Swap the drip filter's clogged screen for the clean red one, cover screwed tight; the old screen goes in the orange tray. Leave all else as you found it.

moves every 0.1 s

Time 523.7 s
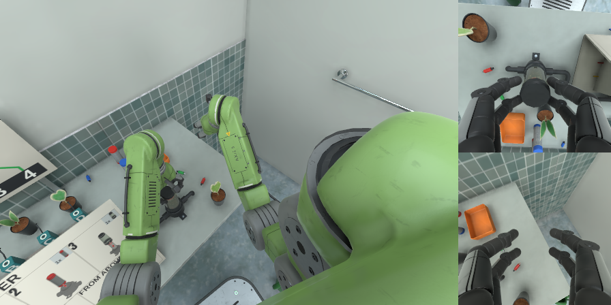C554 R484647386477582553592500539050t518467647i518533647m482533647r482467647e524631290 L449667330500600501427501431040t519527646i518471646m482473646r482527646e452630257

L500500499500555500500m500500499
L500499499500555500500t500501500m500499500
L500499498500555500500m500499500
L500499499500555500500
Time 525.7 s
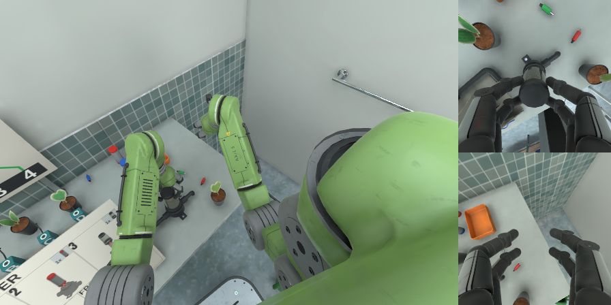C554 R484646386477582553592500539050t518467647i518533647m482533647r482467647e524631290 L449667330500600500599500517032t518524646i518476646m482475646r482523645e452618254

Lt500479492i500532487m500532487r500469487
Lt500479492i500532486m500532486r500469486
L500498499500498500500t500478491i500534484m500534484r500466484
L500498499500488500500
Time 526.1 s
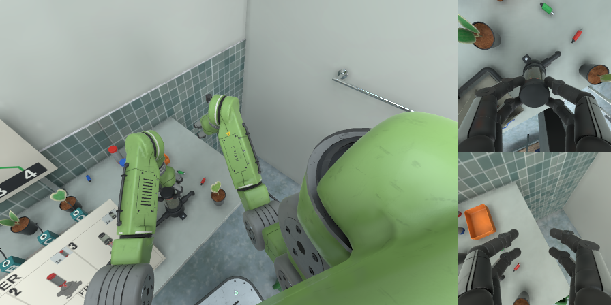C554 R484646386477582553592500539050t518467647i518533647m482533647r482467647e524631290 L449667330500600500598500520029t519522645i518477645m482477646r482522645e452618254

L500498499500476500500
L500498499500462500500
L500498499501451500500
L500498499500446500500
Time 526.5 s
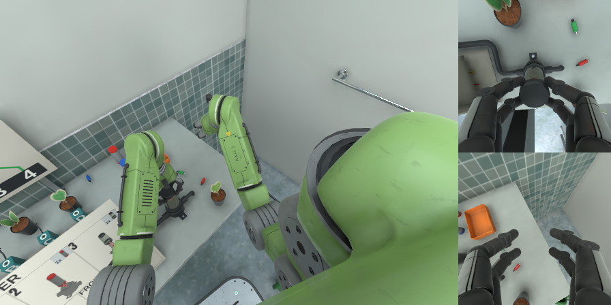C554 R484647386477582553592500539050t518467647i518533647m482533647r482467647e524631290 L449667330500600501568499573029t519522645i518477645m482477646r482522645e452620254

L500498499500445500500
L500498499500445500500
L500498499500445500500
L500498499500445500500
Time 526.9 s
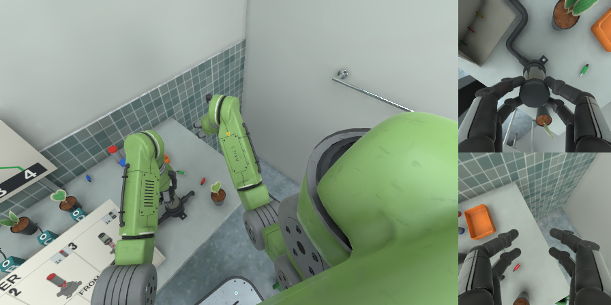C554 R484647386477582553592500539050t518467647i518533647m482533647r482467647e524631290 L449667330500600500491500600029t519522645i518477645m482477646r482522645e452623255

L500498499500445500500
L500498499500445500500
L501498499500445500500
L501498499500446500500
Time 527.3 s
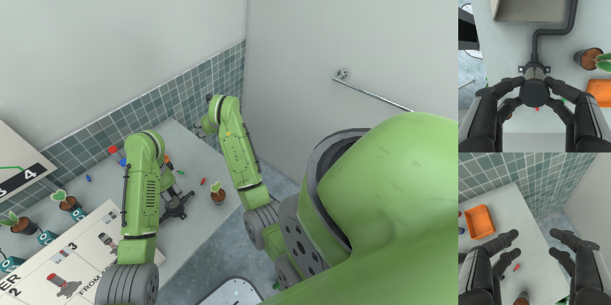C554 R484647386477582553592500539050t518467647i518533647m482533647r482467647e525631290 L449667330500600500420499560029t519522645i518477645m482477645r482522645e452626255

L500498499500445500500
L500498499500445500500
L501498499500445500500
L501498499500445499500
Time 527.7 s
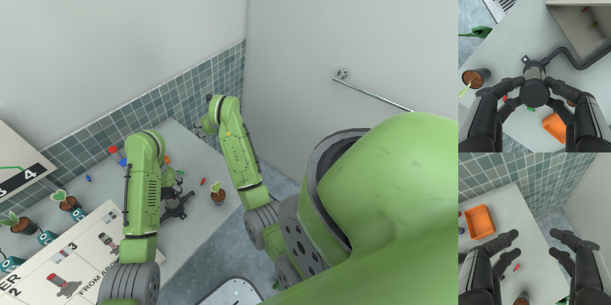C554 R484646386477582553592500539050t518467647i518533647m482533647r482467647e525631290 L449666330499600500402499481029t519523645i518477645m482478645r482522645e452628256

L500498499500446499500
L500498499500445500500
L501498499500445500500
L501498499500445500500
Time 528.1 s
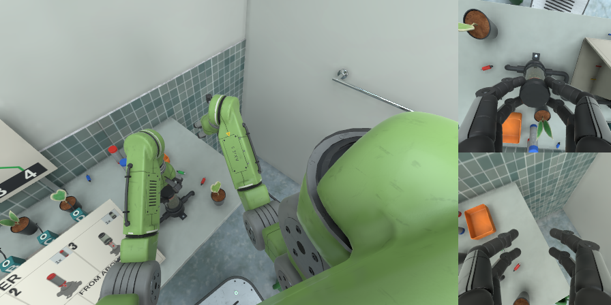C554 R484646386477582553592500539050t518467647i518533647m482533647r482467647e525631290 L449666330500600500448500414029t519523645i518478645m482478645r482522645e452629257

L501498499500445500500t499483493i501526489m501526489r501473489
L501498499501445500500t500494498i500509497m500509497r500490497
L501498499501447500500t500501500i500499500m500499500r500501500
L501498499500457500500t500501500i500499500m500499500
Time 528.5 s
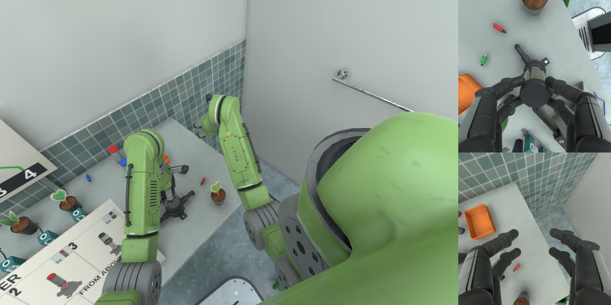C554 R484646386477582553592500539050t518467647i518533647m482533647r482467647e525631290 L449666330500600500525500403033t519525646i518476646m482476646r482525646e452631258

L501498499500471500500t500501500i500498500m500499500r500501500
L501499499500495500500t500501500i500498500m500498500r500501500
L501499498500519499500t500503500i500496500m500497500r500503500
L500499498500538500500t500503500i500497500m500497500
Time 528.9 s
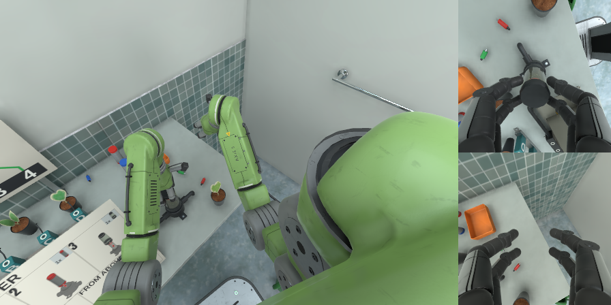C554 R484647386477582553592500539050t518467647i518533647m482533647r482467647e524631290 L449666330500600500521500402038t519527646i518473646m482473646r482528646e452631258

L500499498500549500500t500502500m500497500
L500500498500554500500m500499500
L499500498500555500500i500499500m500499500
L499500498500555500500m500499500r500501500
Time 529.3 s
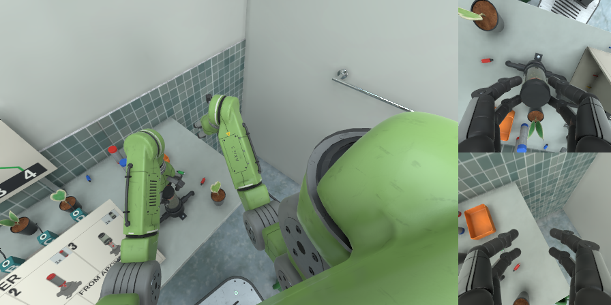C554 R484647386477582553592500539050t518467647i518533647m482533647r482467647e524631290 L449666330500600500443500418041t519528646i518472646m482471646r482528646e452630257

L500499499500554500500t500501500i500498500
L500499499500554500500t499502501i500498501m500498501r500502501
L500499499500555500500
L500499498500554500500
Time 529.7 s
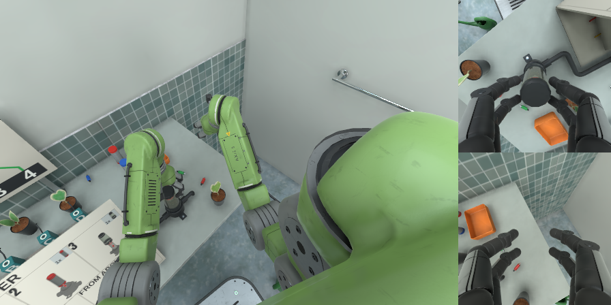C554 R484647386477582553592500539050t518467647i518533647m482533647r482467647e524631290 L449666330500600500401500486045t518530647i518469647m482469647r482530647e452628257

L500499498500554500500
L499499498500555500500
L500499498500555500500
L500499499501554500500
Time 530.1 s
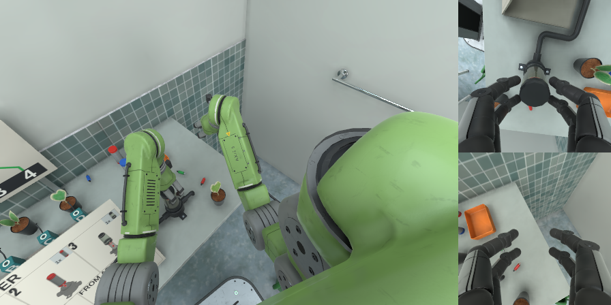C554 R484647386477582553592500539050t518467647i518533647m482533647r482467647e524631290 L449666330500600500423500564045t518530647i518469647m482469647r482531647e452625256

L500500499500554499500
L499499499500555500500
L499499498501554500500
L500499498501554500500
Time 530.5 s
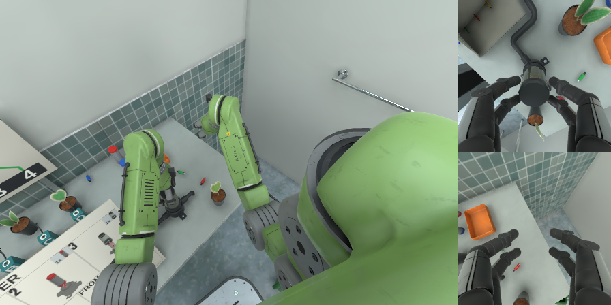C554 R484647386477582553592500539050t518467647i518533647m482533647r482467647e524631290 L449666330500600500495500600045t518530647i518469647m482469647r482531647e452623255

L500499498500554500500
L500499499500555500500
L500500499500555500500
L500499498500554500500
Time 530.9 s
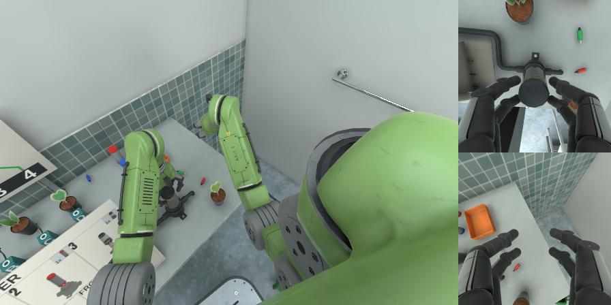C554 R484647386477582553592500539050t518467647i518533647m482533647r482467647e524631290 L449666330500600500570500571045t518530647i518469647m482469647r482531647e452620255

L500499498501552500500t500497500i500503500m500503500r500497500
L500499498501543500500t500492500i500508500m500509500r500491500
L499499499500531500500t500497499i500504499m500505499r500495499
L500500499500516500500t500488497i500517495m500518495r500483495
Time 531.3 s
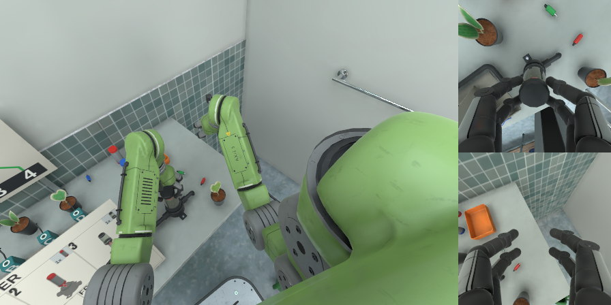C554 R484646386477582553592500539050t518467647i518533647m482533647r482467647e524631290 L449666330500600500598500522035t518525646i518474646m482475647r482525647e452617254

L500499499500505500500t500480492i500529488m500529488r500471488
Li500529488m500529488
Lt500484494i500526490m500526490r500474490
L500498499501498500500t500483493i500528489m500528488r500472488
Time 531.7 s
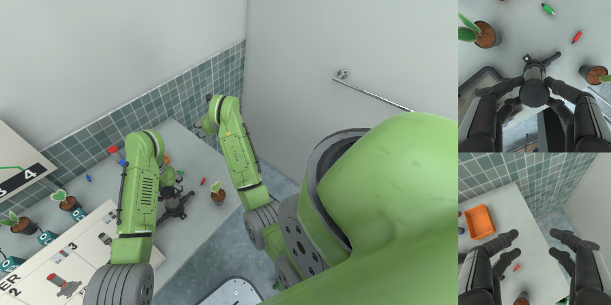C554 R484647386477582553592500539050t518467647i518533647m482533647r482467647e524631290 L449666330500600500598500520030t519522645i518476645m482477646r482523646e452617254

L500498499501489500500t500480492i500531487m500531486r500469486
L500498499500477500500t499477490i500535484m500534483r500465483
L500498499500462500500i500536483m500535483
L500498499500452500500t499477490
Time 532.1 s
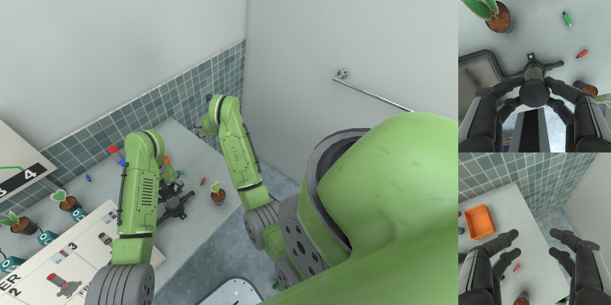C554 R484647386477582553592500539050t518467647i518533647m482533647r482467647e525631290 L449666330500600500580500560029t519522645i518477645m482478646r482523646e452619254

L500497499500448500500r500465483
L500497499500447500500
L500497499500446500500
L500497499500446500500
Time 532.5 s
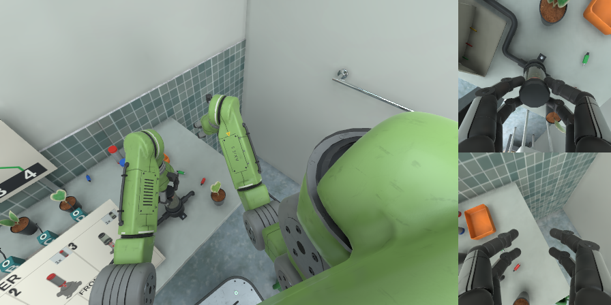C554 R484647386477582553592500539050t518467647i518533647m482533647r482467647e525631290 L449666330500600500513500599029t519522645i518477645m482478646r482523646e452621255

L500497499500447500500
L500497499500447500500
L500497499500446500500
L500496499500446500500
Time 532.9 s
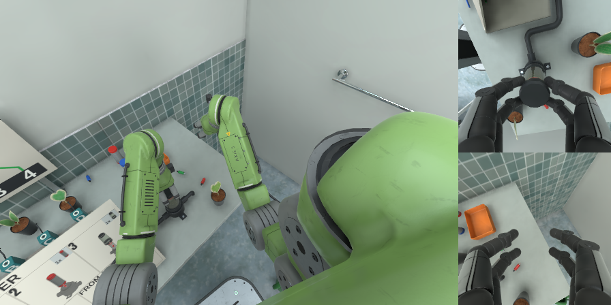C554 R484647386477582553592500539050t518467647i518533647m482533647r482467647e525631290 L449666330500600500436500577029t519522645i518477645m482478646r482523646e452624255

L500496498500447500500
L500496498500447500500
L500496499500446500500
L500496498500447500500
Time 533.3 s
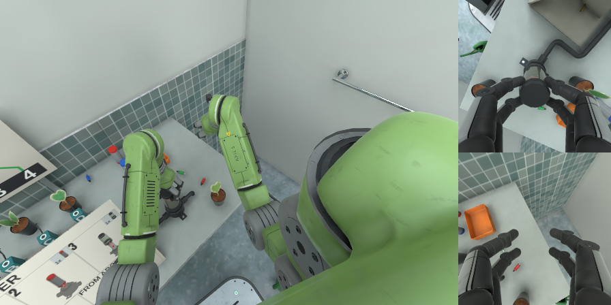C554 R484647386477582553592500539050t518467647i518533647m482533647r482467647e525631289 L449666330500600500400500507029t519522645i518477645m482478646r482523646e452627255

L501496498500447500500
L501496498500447500500
L501496498500447499500e499499503
L501495498500446499500e499497502
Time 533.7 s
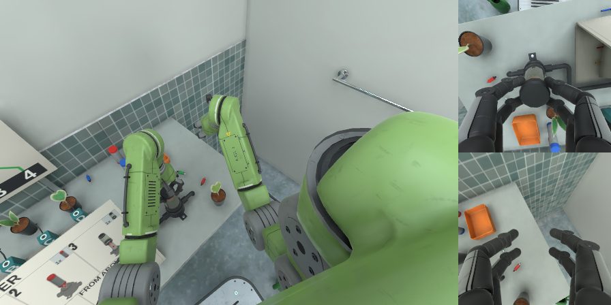C554 R484647386477582553592500539050t518467647i518533647m482533647r482467647e525631289 L449666329500600500426500433029t519522645i518477645m482478646r482523646e452629256

L501495498500447500500e500497503
L501495499500447500500e500498503
L501495499501446500500e499497502
L500498497500449500500e499498501
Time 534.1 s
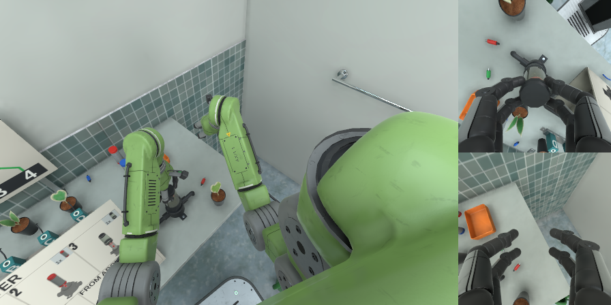C554 R484647386477582553592500539050t518467647i518533647m482533647r482467647e524631289 L449665330500600501498501400029t519522645i518477645m482478646r482523646e452628257

L499500497500458500500
L499500499500470500500
L499499499500484500500
L500500498
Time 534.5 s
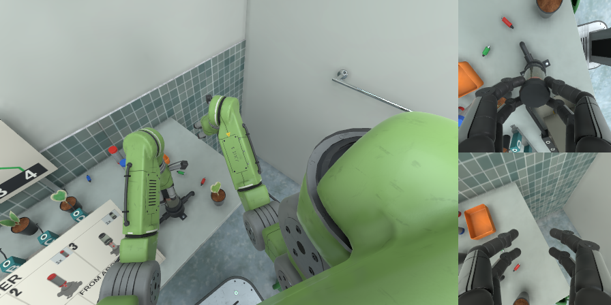C554 R484647386477582553592500539050t518467647i518533647m482533647r482467647e525631289 L449665330500600500535500406029t519522645i518477645m482478646r482523646e452629257

hold
L500499498500500500500i501535484m501534483r501464483
L500496498
L500486499500500499500i501535483m501534483r501464482
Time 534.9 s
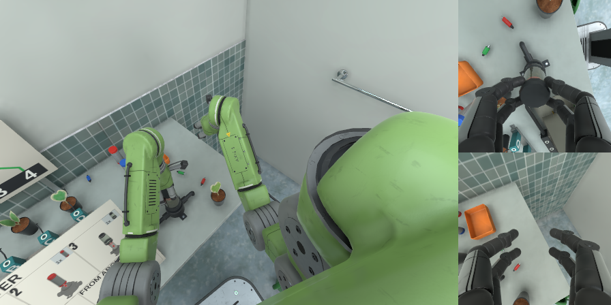C554 R484647386477582553592500539050t518467647i518533647m482533647r482467647e524631290 L449664330500600500535500406029t519522645i518477645m482478646r482523646e452628257

L499473499i501535483m501534483r501465482
L499463499i501535484m501534483r501465483
L499458498i501535484m501534483r501465483
L499455498i501535484m501534483r501465483
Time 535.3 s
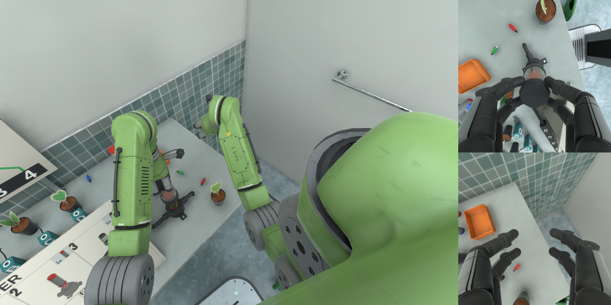C554 R484647386477582553592500539050t518467647i518533647m482533647r482467647e525631289 L449648330501600500535500406029t519522645i518477645m482478646r482523646e452616258

R499499496 L497455498501500501500i501535484m501534483r501465483
R494501488500499499500 L489456497504498502500i501535484m501534483r501465483
R488503478500497499500 L481457496507496503500i501535484m501534483r501465483
R483504467500496500500 L472460493510495504500i501535484m501534483r501465483
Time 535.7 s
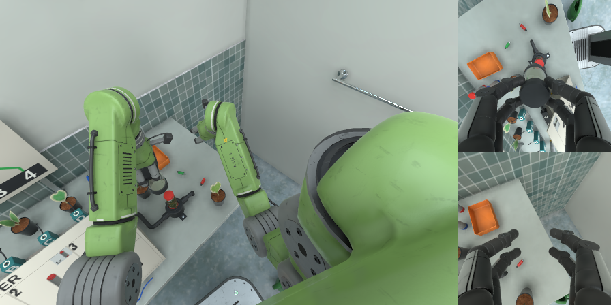C554 R480648380476582552591500542050t518467647i518533647m482533647r482467647e525632286 L442630329497600508538509408029t519522645i518477645m482478646r482523646e450602255

R479505460500495500500e502504487 L464463491513494506500i501535484m501534483r501465483e492487481
R478505457500495500500e506508478 L460469489513493506500i502535484m502534484r502465483
R478506456500495500500e508505476 L458475487513493506500i502535484m502534484r502465483
R477507457500495500500 L455482485512494506500i502535484m502534483r502465483
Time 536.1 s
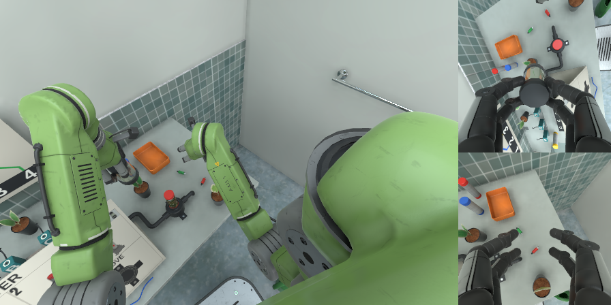C554 R471651362473582551588499548050t518467647i518533647m482533647r482467647e528634276 L424617325487595527546530416029t519522645i518477645m482478646r482523646e447600247

R477507459500495500500 L453488484511494506500i502535484m502534483r502465483
R478507458499494500500 L452494483510494505500i502535484m502534483r502465483e488514483
R478507457499494500500 L452497482509495505500i502535484m502534484r502465483
R478507457499494500500 L454497481509496505500i502535484m502534484r502465483
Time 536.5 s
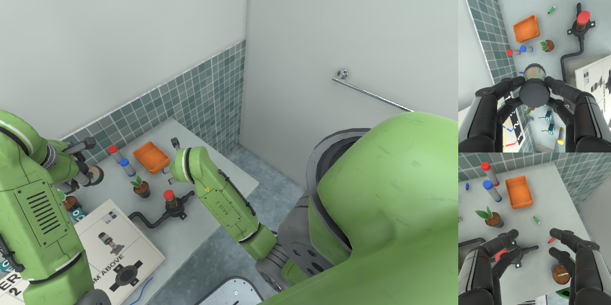C554 R461653343469582548584499555050t518467647i518533647m482533647r482467647e532636268 L403614318478589540549545426029t519522645i518477645m482478646r482523646e441606240

R478507458499495500500 L458497482508496504500i502535484m502534483r502465483
R479509460499495501500 L466498486506496503500i502535484m502534483r502465483
R482511465500495501500 L476499490504497503500i502535483m502534483r502465482
R489515478 L488499495503498502500i502535484m502534484r502465483
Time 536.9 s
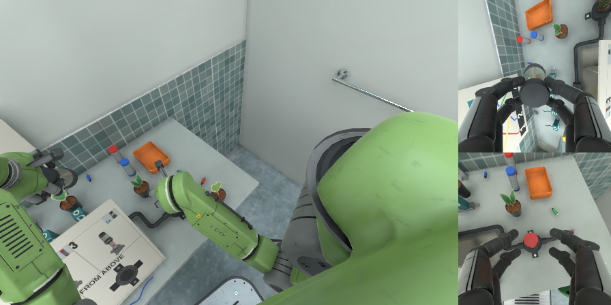C554 R452658328466582546580499560050t518467647i518533647m482533647r482467647e536636266 L389613314472584546550554432029t519522645i518477645m482478646r482523645e437612237

R496517491499499500500 L498499498501499501500i502535484m502534484r502465483
R500511498 Li502535484m502534483r502465483
Li502535483m502534483r502465483
Li502535483m502534483r502465483
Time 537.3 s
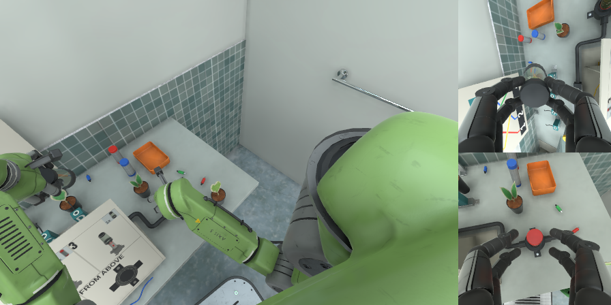C554 R451662326466583545579500561050t518467647i518533647m482533647r482467647e537637265 L389613313472584546550554433029t519522645i518477645m482478646r482523646e437612236

Li502535484m502534484r502465483
Li502535484m502534484r502465483
Li502535484m502534483r502465483
Li502535484m502534483r502465483
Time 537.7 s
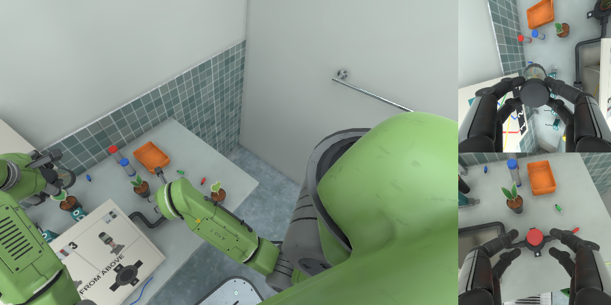C554 R451662327466583545579500561050t518467647i518533647m482533647r482467647e537637265 L389613314472584546550554433029t519522645i518477645m482478646r482523646e437612236

Li502535483m502534483r502465482
Li502535484m502534484r502465483
R501500500 L501500499i502535484m502534484r502465483
Li502535484m502534483r502465483
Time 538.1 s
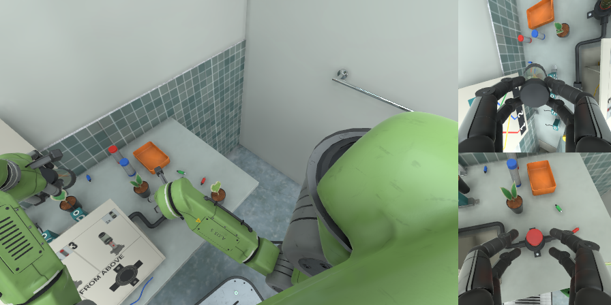C554 R451662327466583545579500561050t518467647i518533647m482533647r482467647e537637265 L389613313472584546551554433029t519522645i518477645m482478646r482523646e437612236

Li502535484m503534483r502465483
Li503535483m503534483r503465483
Li503535483m503534483r503465482
R501504499 Li503535484m503534484r503465483
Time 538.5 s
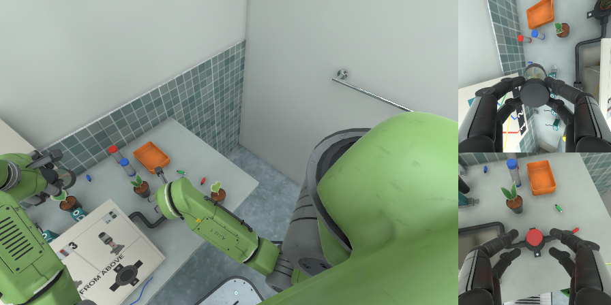C554 R451662327466583545579500561050t518467647i518533647m482533647r482467647e537637265 L389613313472584546550554433029t519522645i518477645m482478646r482523645e437612236

R501512499 Li503535484m503534483r503465483
R501519499 Li503535484m503534483r503465483
R501522499 Li503535484m503534483r503465483
R501521499500499501500t500506500i500494500m500494500r500506500 Li503535483m503534483r503465482
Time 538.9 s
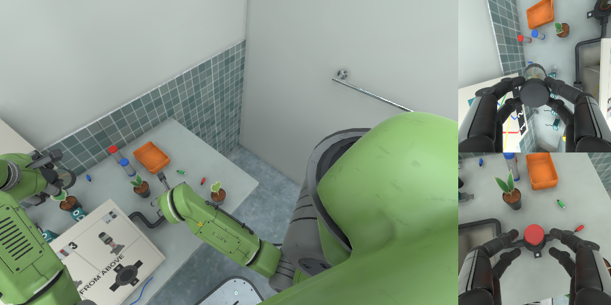C554 R452671327466583545579500561050t518467647i518533647m482533647r482467647e539639264 L389613313472584546550554433029t519522645i518477645m482478646r482523646e437612236

R501517499t500511500i500489500m500489500r500511500 Li503535483m503534483r503465482
R501511499t500512500i500488500m500488500r500512500 Lt498476490i503535484m503534483r503465483
Rt500506500i500495500m500495500r500505500 Li503535484m503534483r503465483
Rt500506499i500491498m500491498r500509498 Li503535483m503534483r503465483
